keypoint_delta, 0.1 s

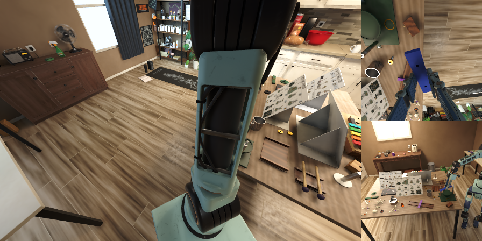R 228 354 594, 11 93 36, -95 -1 31, 27. Base. Camera 1493, 0 71 70, 100 0 0

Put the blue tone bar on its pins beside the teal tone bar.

R500499499475501509526501492 B460478506
